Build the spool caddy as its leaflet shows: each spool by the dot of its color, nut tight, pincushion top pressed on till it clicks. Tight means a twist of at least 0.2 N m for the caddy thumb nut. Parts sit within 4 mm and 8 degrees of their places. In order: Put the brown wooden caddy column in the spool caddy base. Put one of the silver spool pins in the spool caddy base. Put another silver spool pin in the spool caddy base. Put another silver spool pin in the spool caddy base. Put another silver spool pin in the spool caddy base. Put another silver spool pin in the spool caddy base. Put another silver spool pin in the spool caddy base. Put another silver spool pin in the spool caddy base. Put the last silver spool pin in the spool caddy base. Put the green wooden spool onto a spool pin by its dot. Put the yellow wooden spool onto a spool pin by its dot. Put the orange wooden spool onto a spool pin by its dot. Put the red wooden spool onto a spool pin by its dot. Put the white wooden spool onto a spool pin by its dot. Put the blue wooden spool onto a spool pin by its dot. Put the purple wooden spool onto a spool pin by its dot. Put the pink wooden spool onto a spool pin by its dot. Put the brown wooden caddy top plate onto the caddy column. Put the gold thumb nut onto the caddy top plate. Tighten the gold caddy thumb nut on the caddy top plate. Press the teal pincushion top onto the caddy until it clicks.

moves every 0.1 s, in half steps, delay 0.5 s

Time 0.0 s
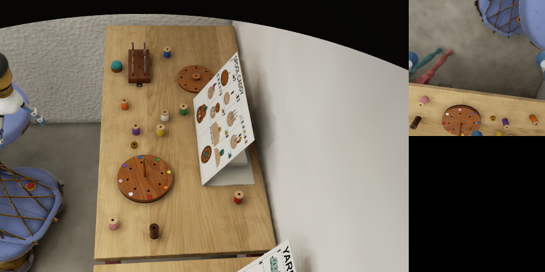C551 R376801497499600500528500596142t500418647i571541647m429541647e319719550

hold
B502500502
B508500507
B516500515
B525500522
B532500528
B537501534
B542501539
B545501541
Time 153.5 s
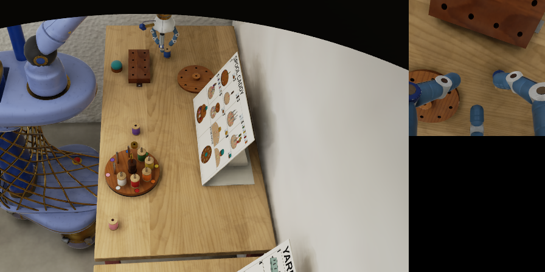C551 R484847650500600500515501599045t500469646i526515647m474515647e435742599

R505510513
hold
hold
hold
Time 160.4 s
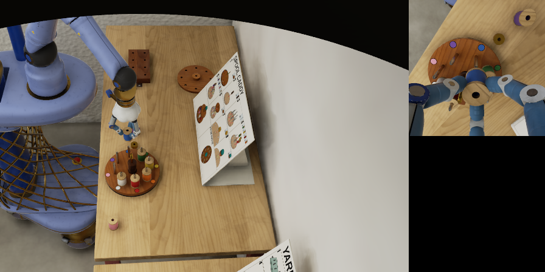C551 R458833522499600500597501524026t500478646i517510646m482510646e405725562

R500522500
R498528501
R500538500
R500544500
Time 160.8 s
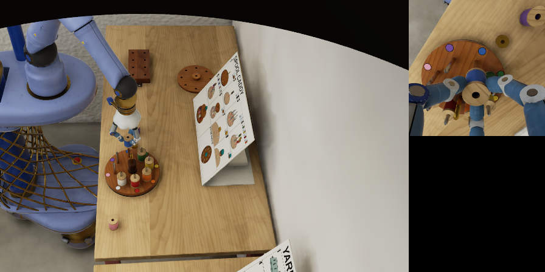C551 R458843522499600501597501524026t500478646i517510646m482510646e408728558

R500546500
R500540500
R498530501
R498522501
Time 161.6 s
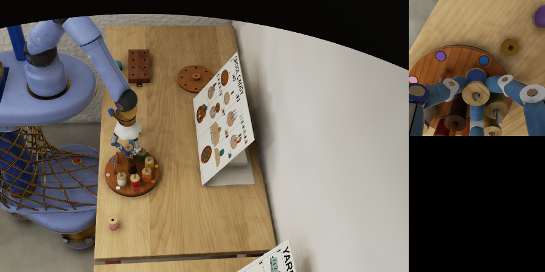C551 R458858522499600501597501524026t500478646i517510646m482510646e415733553

hold
hold
R500502500
R502504499t500508497i489494495m510494495
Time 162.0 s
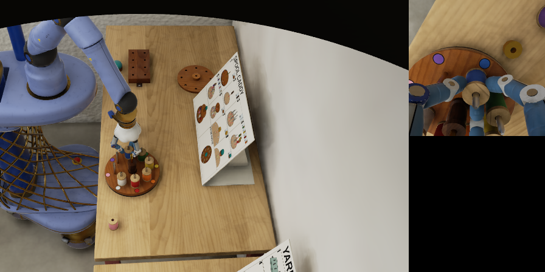C551 R458860522499600500597501524026t500478646i517510646m482510646e416734552

Rt500503499i496498499m504498499
Rt500499500i501500500m499500500
Rt500499500i501501500m499501500
Rt500498500i501501500m498501500
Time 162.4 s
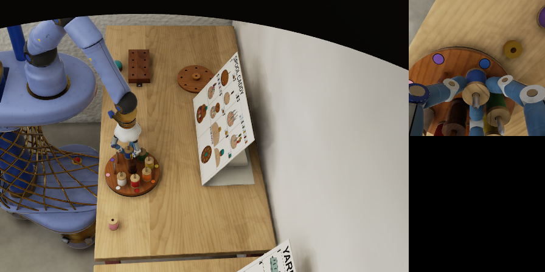C551 R458860522499600500597501524026t500478646i517511646m482510646e416734552

Rt500498500i502501500m498501500
Rt500496500i505503500m496502500
Ri505502500m497502500
Rt500498500
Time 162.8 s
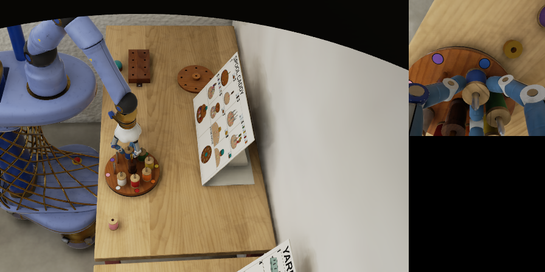C551 R458860522499600500597501524028t500477647i518511647m481511647e417735551

hold
hold
hold
hold
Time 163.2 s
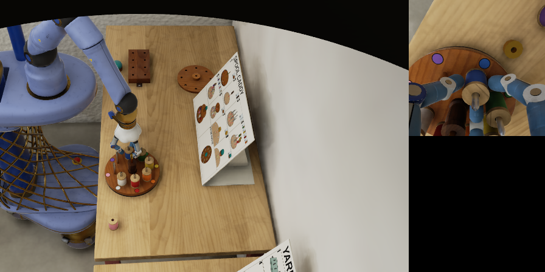C551 R458860522499600500597501524035t500473647i521513647m478512647e417735551

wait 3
R500496500
R500478500
R500460504500498500500
R500448518500492500500
R502452535500484500500t500498500i502501500m498502500
R506470555500474500500t500497500i503501500m497502500
R507492571500468500500
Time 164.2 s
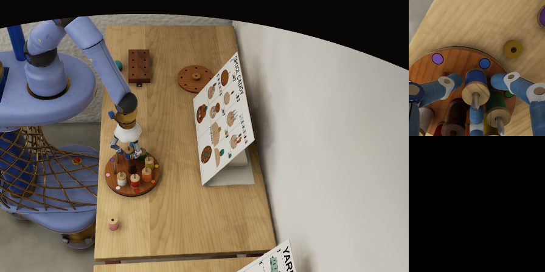C551 R458860522499600500597501524039t500472647i524514647m477513647e417735551

R506510578500464500500
R506522578500462500500
R507528575502466499500
R506530569502470499500
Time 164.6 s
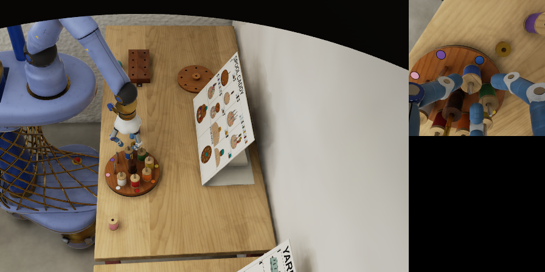C551 R458851526500600500595500530040t500472647i524514647m476514647e411730557

R505524554500482500500
R503516537500492500500
R501508520
hold
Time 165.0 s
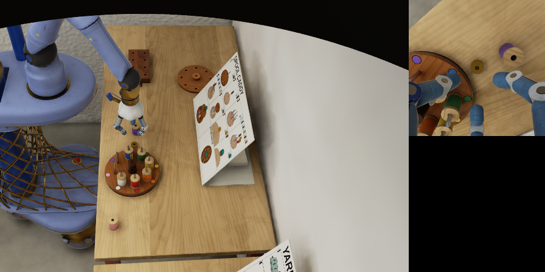C551 R460852541500600499585501553045t500469647i527515647m474515647e411728562

hold
hold
R499512503
R498524505
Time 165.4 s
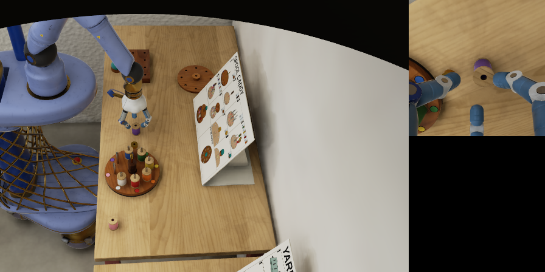C551 R461857553500600499576501565045t500469647i527515647m474515647e414729565

R498530505
R499530503t500504500i496498500m503498500
R498526501t500506500i495497500m505497500
R500518500i495497500
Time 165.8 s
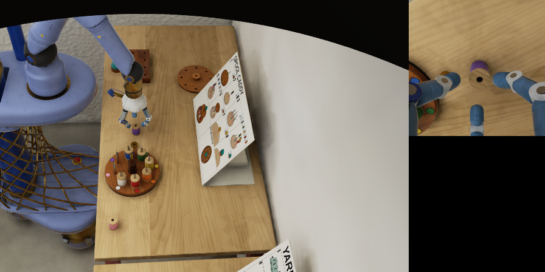C551 R461857554500600500576500565045t500469647i527515647m474515647e415729565

R500508500t500506500i494497500m505497500
R500502500t500506500i494497500m505497500
Rt500506500i494497500m505497500
Rt500501499i498499499m502499499
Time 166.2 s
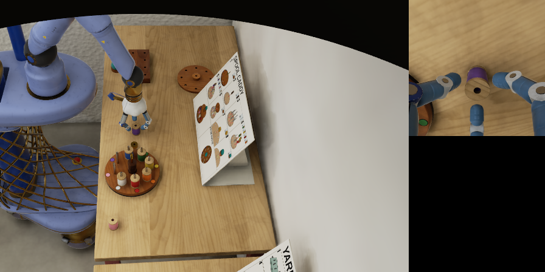C551 R461864555500600500576500565042t500471647i525514647m475515647e419731563

Rt500505497i493496496m507496496
R500498500t500509496i488493494m512493494
R497484495t500512495i484491492m515491492
R495466487500498500500i485492493m515492493
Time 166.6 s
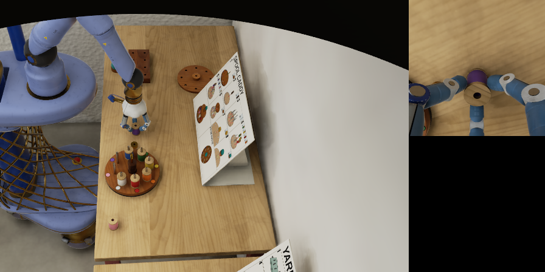C551 R461866555500600500576500565030t500478647i520511647m479512647e421733563

R491450469500494500500
R484440447500490500500t500510496
R479432432500484500500
R478430426500480500500
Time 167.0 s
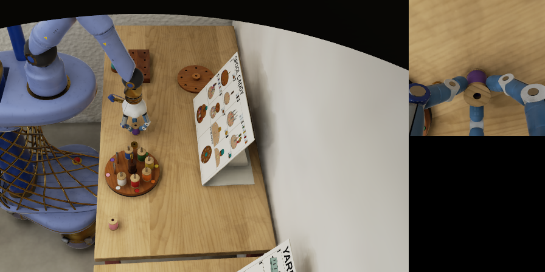C551 R461865554500600500576500565027t500479646i519510647m480511647e421733563

R476430422501478502500
R477432420501478502500
R475436421498478501500
R478442426498480501500
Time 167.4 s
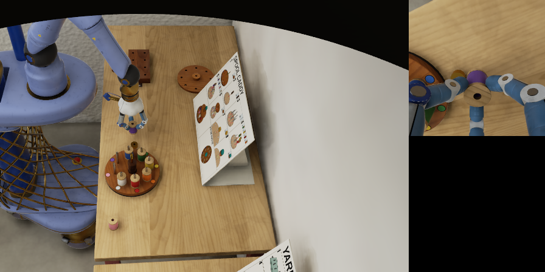C551 R458854546500600500572500569026t500480646i519510647m481511646e412728563

R480450434498486501500
R482462444500490500500i484494493
R487482462
R492498475
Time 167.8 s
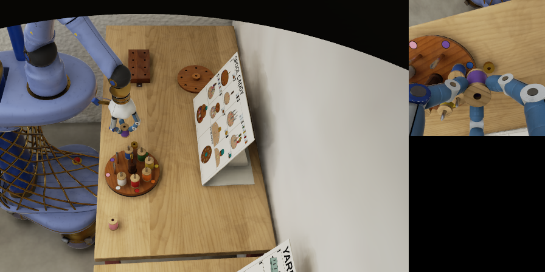C551 R453839530500600501560499580026t500480646i519510647m481511646e401724562

hold
R501500497498500501500
hold
R500500500
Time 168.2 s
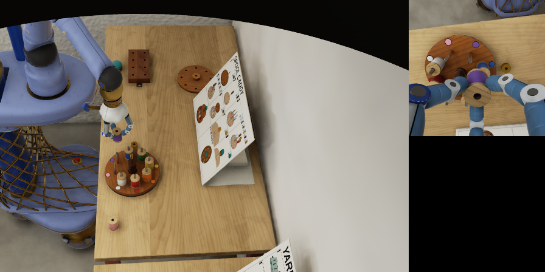C551 R449830517501600500552499586026t500480646i518510647m481511646e396723561

hold
hold
hold
hold
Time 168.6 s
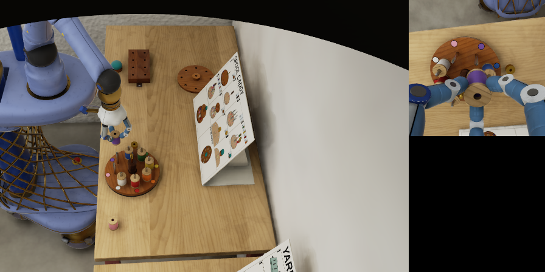C551 R448830515500600500551500586026t500480646i518511647m480511646e396724560

hold
R500516500503500501500
R499532498
R501544497
R500548500
R500544500
R500534500
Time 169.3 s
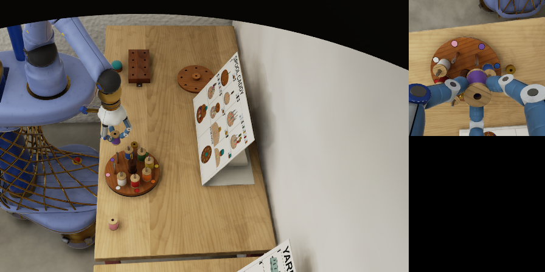C551 R448830515500600500552500586026t500480646i518511647m480511646e396724560

R498526501
R498520501m515493493
R500522500
R500528500
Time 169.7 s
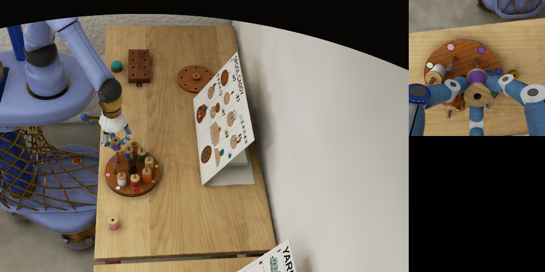C551 R448840515500600501551499586026t500480646i518511647m480511646e400726556

R500538500
R500544500
R500544500
R500540500
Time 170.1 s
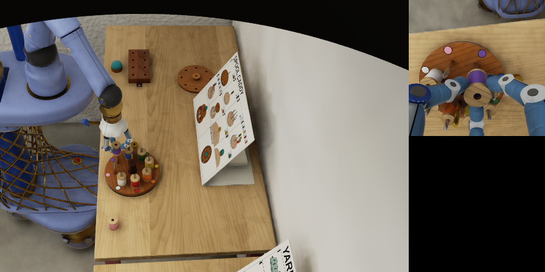C551 R448845515500600501552499586026t500480646i518511647m480511646e402728553

R500530500
R500520500
R498510501
hold
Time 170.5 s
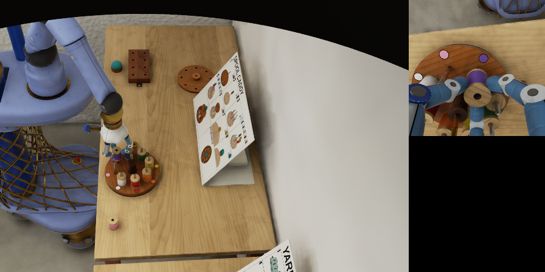C551 R448854515500600501552499586026t500480646i518511647m480511646e405730549

R499500498
hold
R500500500
hold
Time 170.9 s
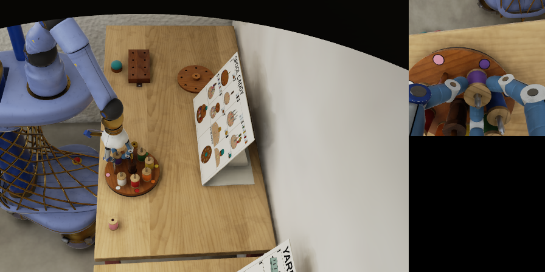C551 R448859515500600501551499586026t500480646i518511647m480511646e408733546

R500502500
R502504499t500507497i488495495m512495495
Rt500502499i496498498m504498498
Rt500499500i501500500m499500500
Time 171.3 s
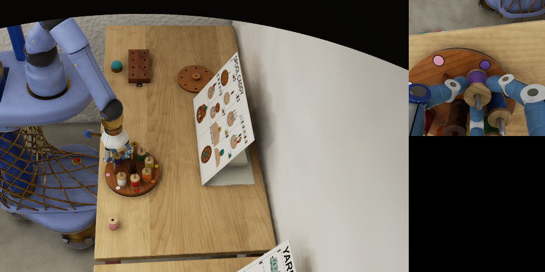C551 R448860515500600501551499586026t500480646i518511647m480511646e408734545

Rt500499500i501501500m499500500
Rt500498500i501501500m498501500
Rt500498500i501501500m498501500
Rt500495500i504503500m496502500
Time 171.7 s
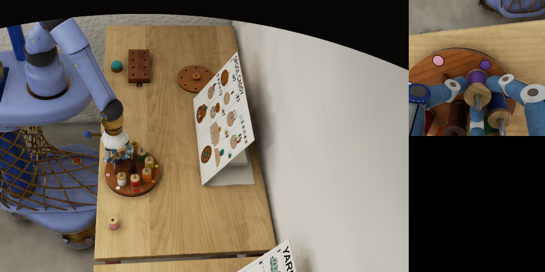C551 R448860515500600501551499586027t500480646i518511647m481511646e409734545

Ri504502500m498502500
Rm499501500
Ri501500500
hold
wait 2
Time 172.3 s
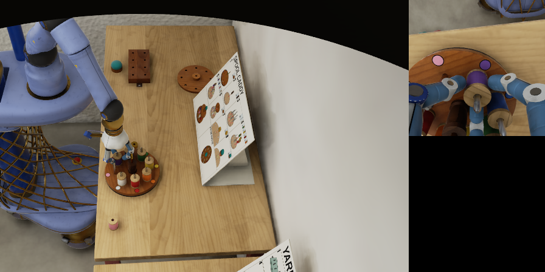C551 R448861515500600501551499586032t500477646i521512647m478512647e409734545

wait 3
R500496500
R500478500
R499456498
R493436490
R486428480500502500500t500497500i502501499m498501500
R474444466500504500500i502502500
R464468447500504500500
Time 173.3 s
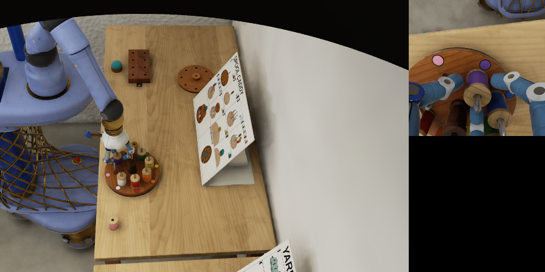C551 R448861515500600501551499586039t500473646i524514647m476514647e409734545

R464492426500506500500i501501500m499501500
R472508411501506502500
R491516399501506502500
R507518391498508501500
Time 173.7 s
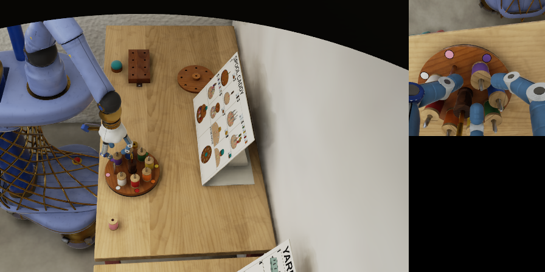C551 R447848513500600501552499585040t500472646i524514647m476514647e403729550

R519518392497508499500
R524518393497508499500
R529520391497508499500
R532522396497506499500
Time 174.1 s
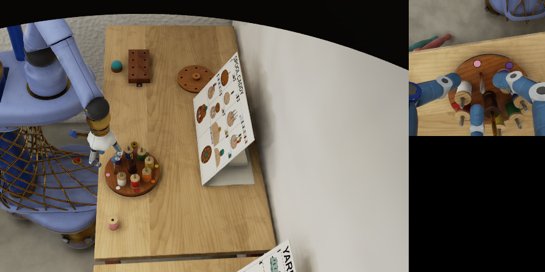C551 R440845498500600501555499583044t500470646i526515647m474515647e400730546

R528526409497506499500
R522528428
R517528451
R510526472
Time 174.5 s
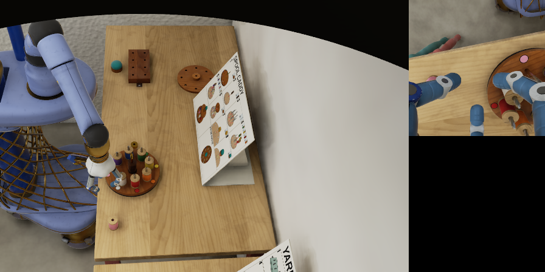C551 R442848478500600501559499581044t500470646i526515647m474515647e404742531

R506516490
hold
hold
R500500500
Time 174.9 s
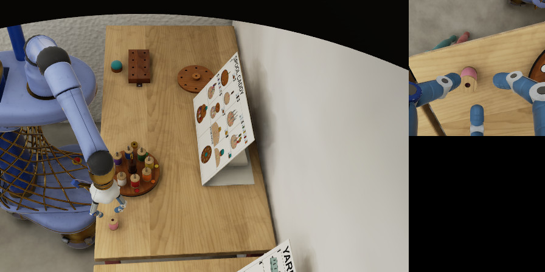C551 R447853458500600501563499578044t500470646i526515647m474515647e409758519

R502502499
R506510504
R510520506
R510528506
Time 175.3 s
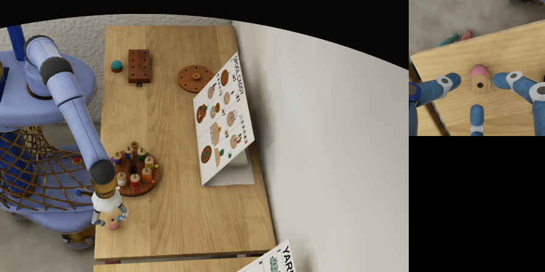C551 R449857452500600501563500578044t500470646i526515647m474515647e411763516

R504532503t500502500i498498500m503498500
R501526502t500505500i496497500m504497500
R500518500m504497500
R500510500t500505500i496498500m505497500
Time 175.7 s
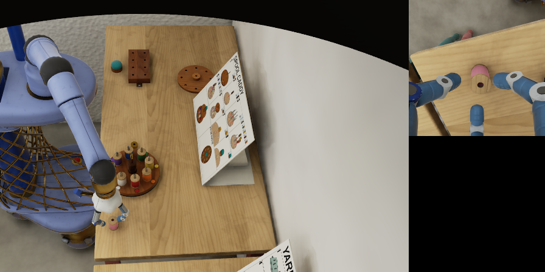C551 R449858453500600500563500578044t500470646i526515647m474515647e411763516

Rt500505500i496498500m505498500
Ri496498500m505498500
Rt500505500i496498500m505497500
Rt500502500i497499499m503498499
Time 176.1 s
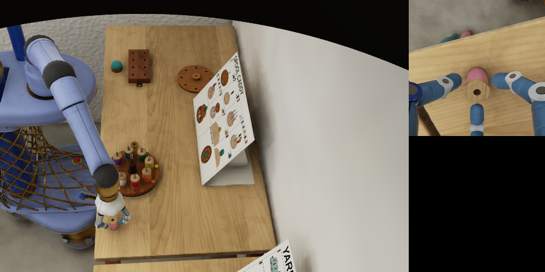C551 R451864453500600500563500578040t500472646i525514647m476514647e412766515

R501496502t500506497i492496496m508495496
R500486504t500509495i487492493m513492492
R499470512t500511495i486492493m514492492
R498456530t500510496i487492494
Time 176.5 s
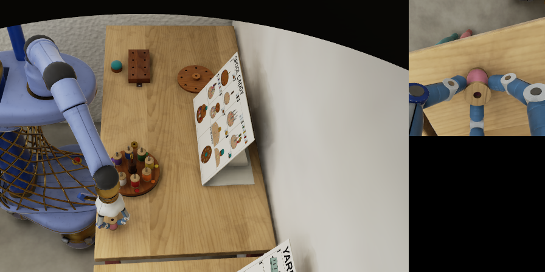C551 R451866453500600500563500578030t500478647i521512647m481511647e412766515

R495448552m513493494
R494442568500498500500
R493438578
R491438583501496502500
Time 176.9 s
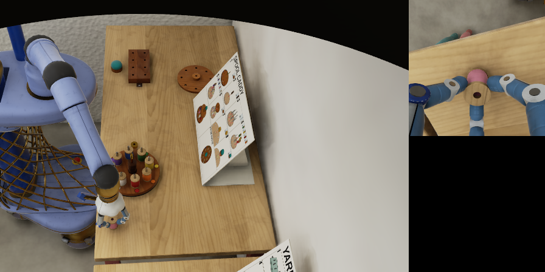C551 R451865454500600500563500578027t500479646i519511646m482510647e412765515

R492440585
R492440585503496501500
R494442584
R493446582503498501500
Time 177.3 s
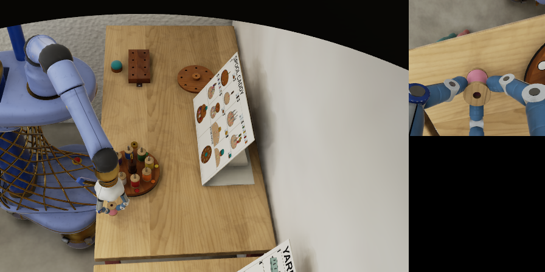C551 R450854463500600499563500578026t500479646i519511646m482510646e410753523

R493450578503498501500
R494458568
R497470555503498501500
R498486539
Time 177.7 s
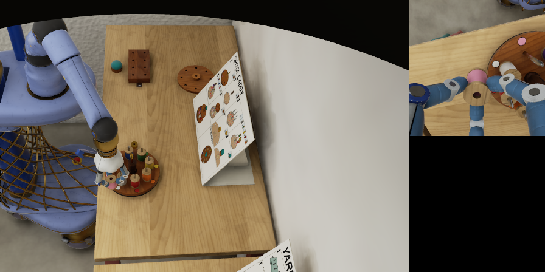C551 R448842481500600499561501579026t500479646i519511646m482510646e405737537

R497500524
R498504510
hold
hold
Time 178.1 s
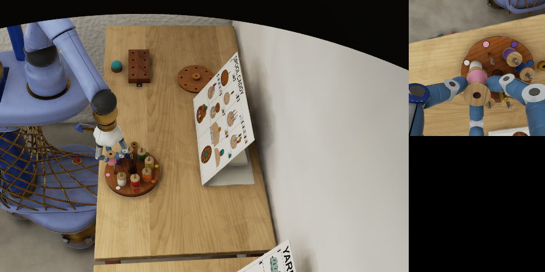C551 R447832495501600499560500580026t500479646i519511646m482510646e400728550

R503516501
R505532502499500503500
R505544502i488492494m513494494
R503548501498500501500
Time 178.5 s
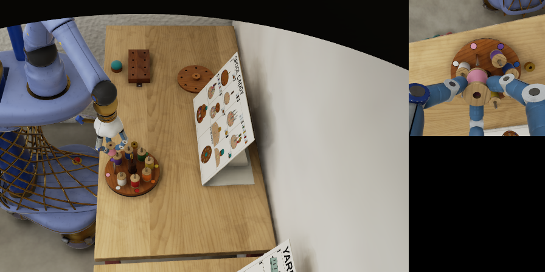C551 R446830503500600500559500581026t500479646i519511646m482510646e398726554

R500544500
R498534501
R498524501
R500520500
